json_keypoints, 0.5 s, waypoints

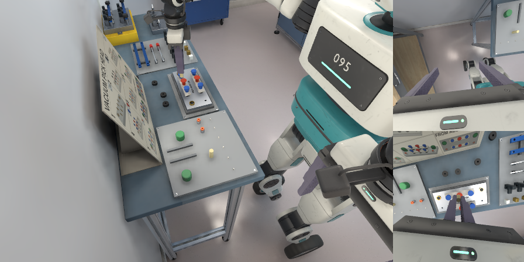R 427 -399 117, 0 1 -100, -34 -94 -1, 13. L 340 275 249, 0 0 -100, 0 -100 0, 128. Base. Camera 568 323 653, -16 -60 -78, -95 30 -4
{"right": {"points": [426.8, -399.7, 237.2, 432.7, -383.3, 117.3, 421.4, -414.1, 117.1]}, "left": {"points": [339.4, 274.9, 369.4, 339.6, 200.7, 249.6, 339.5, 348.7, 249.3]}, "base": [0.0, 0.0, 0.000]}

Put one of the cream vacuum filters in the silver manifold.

{"right": {"points": [416.8, -495.4, 207.5, 421.8, -482.2, 87.5, 412.1, -508.6, 87.5]}, "left": {"points": [339.3, 274.6, 369.2, 339.5, 200.5, 249.3, 339.4, 348.5, 249.2]}, "base": [-0.2, 0.0, 0.000]}
